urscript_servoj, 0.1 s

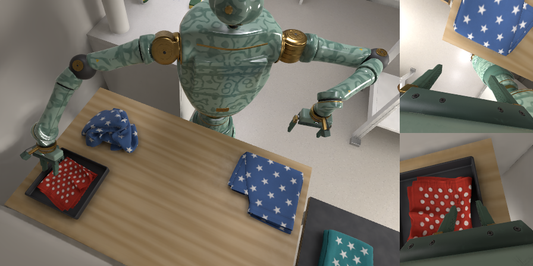R joints 30 83 -61 54 126 -34 -9, 362 -759 48, 41 -21 -89, -43 -90 1, 44. L joints 100 79 -95 138 124 -108 78, 319 310 227, -1 0 -100, -26 -96 0, 108. Torso joints 360. Base. Camera 805 -197 1090, -50 8 -86, 7 100 5
servoj([0.5150, 1.4457, -1.0701, 0.9432, 2.2039, -0.5920, -0.1636]) # right
rq_move(152) # right
servoj([1.7381, 1.3771, -1.6567, 2.4042, 2.1669, -1.8782, 1.3581]) # left
rq_move(5) # left
set_torso([0.360])
set_base([0.000, 0.000, 0.0000])

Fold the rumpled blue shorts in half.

servoj([0.5258, 1.5239, -1.0651, 1.0234, 2.1869, -0.6557, -0.0826]) # right
rq_move(147) # right
servoj([1.7377, 1.3767, -1.6568, 2.4033, 2.1665, -1.8778, 1.3572]) # left
set_base([0.000, 0.000, 0.0004])
